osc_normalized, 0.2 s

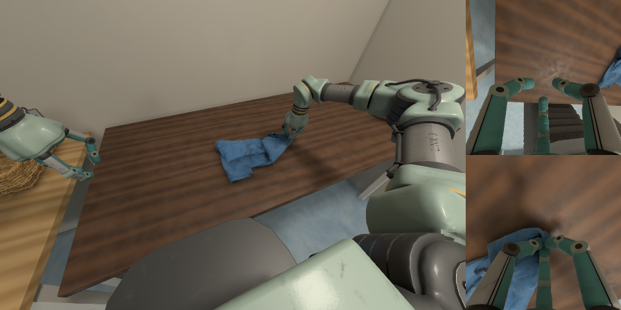R 536 -495 830, 13 -11 -98, -94 -34 -9, 0, tips 0 -7 146, 9 5 142, -2 4 147. L 469 214 990, 7 -21 -98, 70 -69 20, 34, tips 0 25 147, 21 -13 147, -21 -13 147. Base. Head -22 45. Camera 101 -31 1286, 65 -26 -71, -37 -93 0

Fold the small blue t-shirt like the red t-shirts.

[0.007, -0.011, -0.012, 0.000, 0.000, 0.000, 0.81, 0.000, -0.208, 0.096, 0.178, 0.106, 0.118, -0.241, 0.137, 0.152, 0.000, 0.000, 0.000, 0.000, 0.000, 0.000, 0.52, 0.000, 0.000, 0.000, 0.000, 0.000, 0.000, 0.000, 0.000, 0.000, 0.000, 0.000, 0.000, 0.000, 0.000]
